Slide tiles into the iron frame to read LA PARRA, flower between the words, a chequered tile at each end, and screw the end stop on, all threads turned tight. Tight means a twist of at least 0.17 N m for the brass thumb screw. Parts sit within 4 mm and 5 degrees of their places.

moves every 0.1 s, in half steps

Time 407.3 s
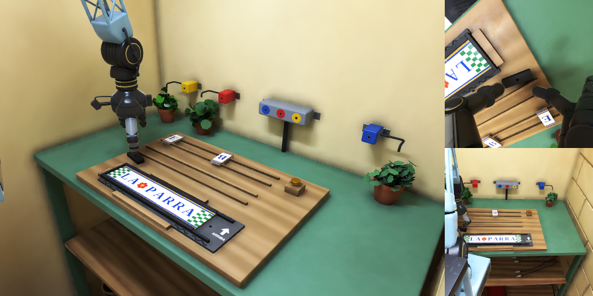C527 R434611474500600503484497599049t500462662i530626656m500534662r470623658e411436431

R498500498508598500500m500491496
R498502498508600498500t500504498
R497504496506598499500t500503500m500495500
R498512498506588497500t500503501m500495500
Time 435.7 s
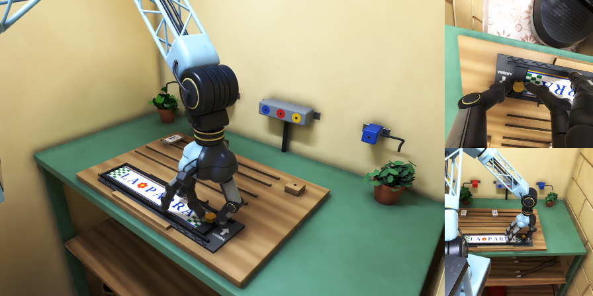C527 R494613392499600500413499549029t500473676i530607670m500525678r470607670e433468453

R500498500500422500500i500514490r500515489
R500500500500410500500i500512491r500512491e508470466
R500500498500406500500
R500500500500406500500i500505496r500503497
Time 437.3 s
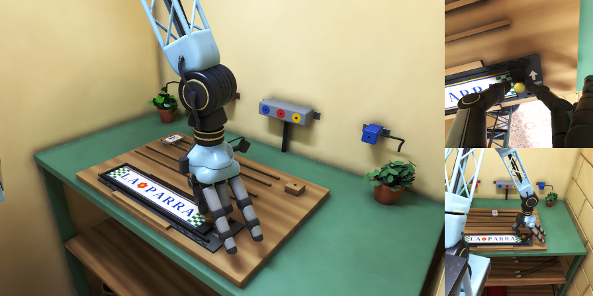C527 R495613392500600500563499422030t500472676i530624657m500526678r470623659e440445415

R498498498500390502500
R498500502500386502500
R500500500500384500500
R500500498500382500500
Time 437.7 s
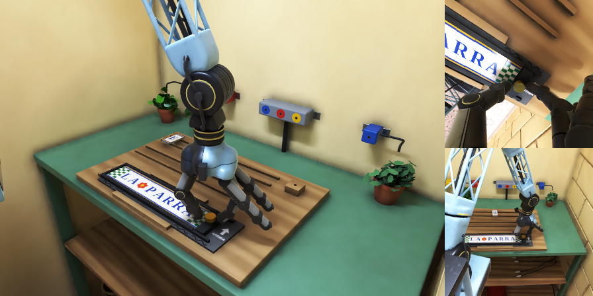C527 R495613392500600499600500492030t500472676i530624657m500526678r470623659e442442403

R500500500500380500500
R502498500502380502500
R500500500500380502500e510496445
R500500498500380500500
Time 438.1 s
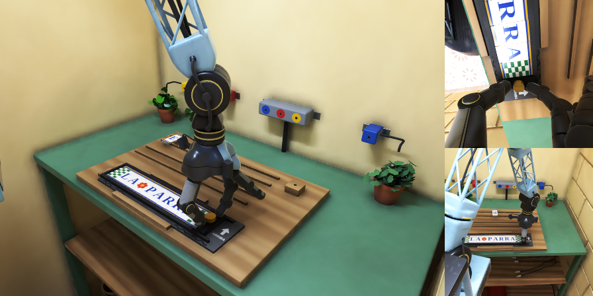C527 R495612392500600500570500571030t500472676i530624657m500526678r470623659e444440391

R498500500500378500500
R500498498502378500500e508498446
R502500500502380502500
R500500502500380500500
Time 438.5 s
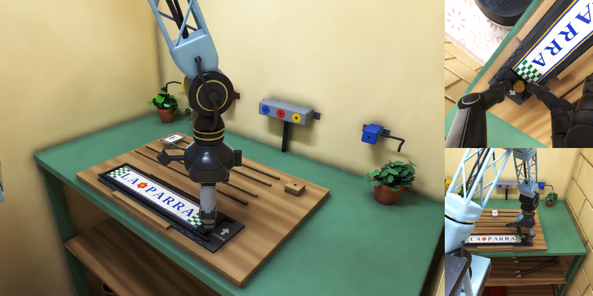C527 R495612392500600500491500600030t500472676i530624657m500526678r470623659e445440381

R500500500500378500500
R498500498500378500500
R500500498500380500500
R500502500500382500500
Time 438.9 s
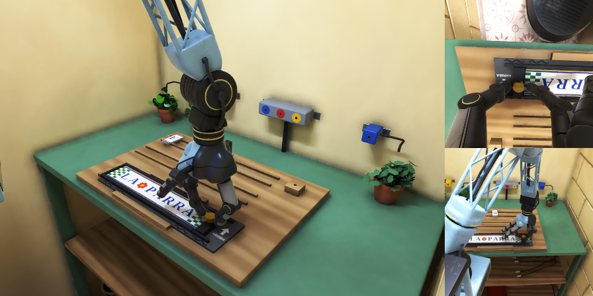C527 R495613392501600499418501557030t500472676i530624657m500526678r470623659e447441369

R500500500500384500500t500502500m500498500r500502498
R500500500500386502500i500499501m500496499r500501499
R500500500502390502500t500501500i500501499m500499500r500502498
R500500500502410500500
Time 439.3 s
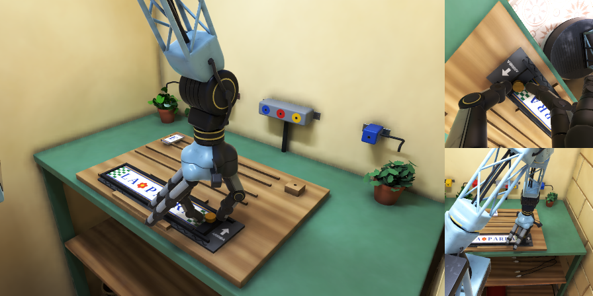C527 R495613392500600499402500478026t500474676i530624658m500524678r470622659e449444357

R500500500502440500500t500503499i500499501m500496499r500502498e507514454
R498500502500492500500t500501500i500501500m500499500r500503497e504508479
R500502500500540500500t500504500m500496500r500503497
R500500502500580500500m500497501
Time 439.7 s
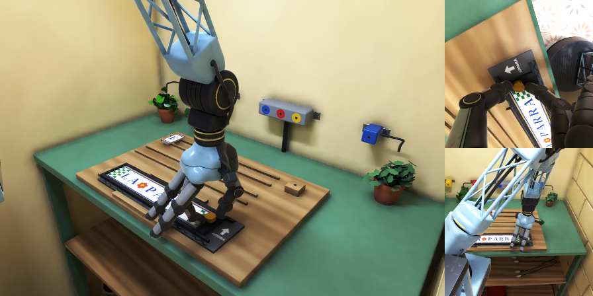C527 R495613392500600500406500465023t500475675i530625657m500522678r470621660e450446352

R500498502500602500500t500501500
R500500500500614500500t500503499i500499501m500495498r500502498
R500500498500616500500t500507497i500496504m500488495r500499501
R500498500498618500500t500510496i500492507m500484493r500495504
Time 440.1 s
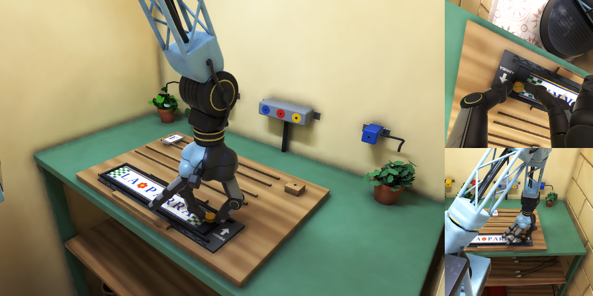C527 R495613392500600500409500541020t500476675i530623659m500520678r470620661e448443363

R500498500498620500500i500491507r500493506
R500498500500622500500t500511497i500492506m500484494r500492506
R500498500500622500500i500492506r500493505
R500498500500620500500i500492505r500496503
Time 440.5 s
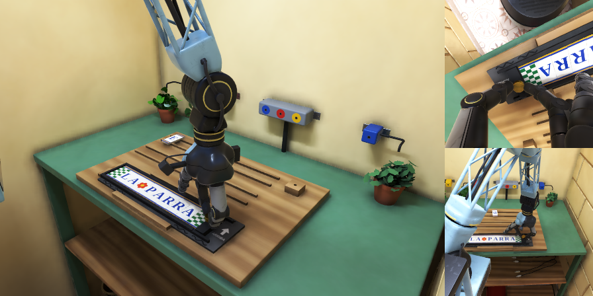C527 R495613392500600500472500596019t500478675i530613667m500520677r470609669e447441374

R500498500498620500500i500493505
R498498500498622500500
R498498500500622500500i500496502r500500499
R498498500500622500500i500501500r500499500e489500561
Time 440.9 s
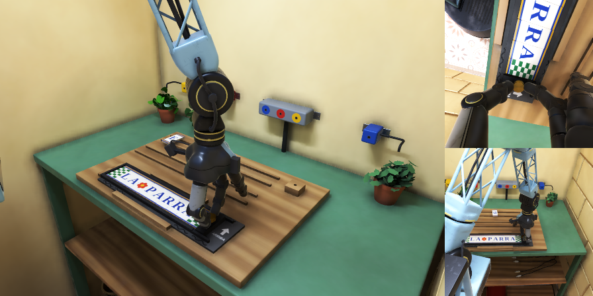C527 R495613392500600500556500583019t500478676i530605672m500520678r470608670e445440385

R498498500500620500500i500501499r500499501
R498498500498620500500i500497501m500483493r500494504
R498498500498622500500i500496502r500494503
R498498500500622500500i500495502r500499501
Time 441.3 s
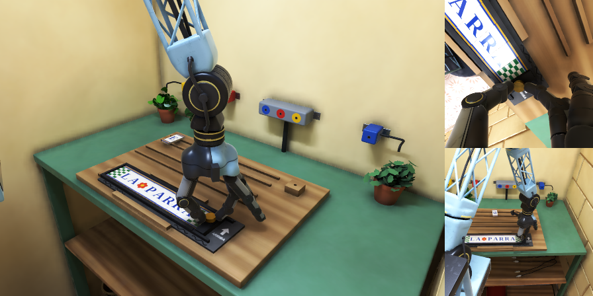C527 R495613392500600500599500511019t500478676i530603673m500520678r470603673e443441398

R498498500500622500500i500495502r500499500
R498498500500618500500i500495502
R498498500498616500500i500495502r500503498
R498498500498614500500
